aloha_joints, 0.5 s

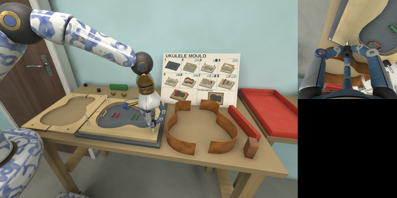R joints 51 44 -18 78 15 54 -72, 324 -520 82, 4 -11 -99, 100 0 4, 19, tips 0 -18 146, 16 9 146, -15 8 146. Torso joints 499. Base. Camera -118 -612 463, 84 20 -51, 21 -98 -4
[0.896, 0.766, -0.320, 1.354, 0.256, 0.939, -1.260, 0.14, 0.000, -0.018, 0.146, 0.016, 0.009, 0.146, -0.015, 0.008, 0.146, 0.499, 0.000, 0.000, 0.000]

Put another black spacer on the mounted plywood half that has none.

[0.899, 0.782, -0.315, 1.369, 0.261, 0.909, -1.263, 0.03, 0.001, -0.005, 0.139, 0.002, -0.001, 0.138, -0.002, -0.001, 0.139, 0.499, 0.000, 0.000, 0.000]
